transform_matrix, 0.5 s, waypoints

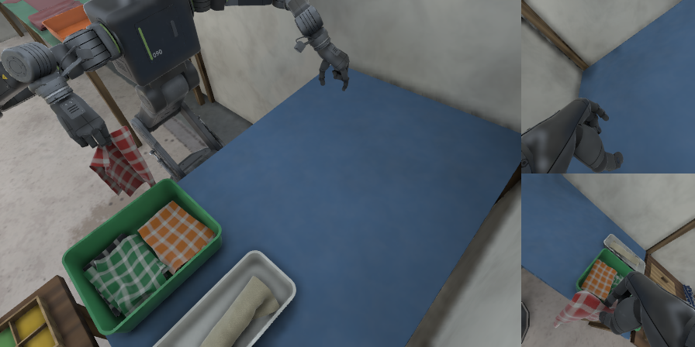R 315 -371 257, -15 1 -99, 99 -2 -15, 0, tips 14 33 124, 17 48 124, 7 44 65, -10 42 57, -22 41 52. L 558 312 108, 0 0 -100, -98 -17 0, 42, tips 15 -8 124, 15 -86 125, 6 -44 74, -10 -41 66, -21 -39 59. Base. Camera 997 -452 740, -48 39 -79, 74 66 -12
right matrix: 0.025 0.989 -0.148 0.315 1.000 -0.024 0.007 -0.371 0.004 -0.148 -0.989 0.257; gripper: 0.000; thumb: 0.014 0.033 0.124; index: 0.017 0.048 0.124; middle: 0.007 0.044 0.065; ring: -0.010 0.042 0.057; little: -0.022 0.041 0.052
left matrix: 0.173 -0.985 0.003 0.558 -0.985 -0.173 0.000 0.312 0.001 -0.003 -1.000 0.108; gripper: 0.042; thumb: 0.015 -0.008 0.124; index: 0.015 -0.086 0.125; middle: 0.006 -0.044 0.074; ring: -0.010 -0.041 0.066; little: -0.021 -0.039 0.059
base: 0.000 0.000 0.000

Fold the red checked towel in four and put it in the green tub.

right matrix: 0.051 0.984 -0.172 0.318 0.999 -0.051 0.007 -0.403 -0.002 -0.172 -0.985 0.245; thumb: 0.015 0.041 0.122; index: 0.018 0.040 0.121; ring: -0.011 0.043 0.057; little: -0.021 0.041 0.053
left matrix: 0.173 -0.985 0.003 0.558 -0.985 -0.173 0.000 0.312 0.001 -0.002 -1.000 0.108; middle: 0.006 -0.043 0.073; ring: -0.010 -0.041 0.065
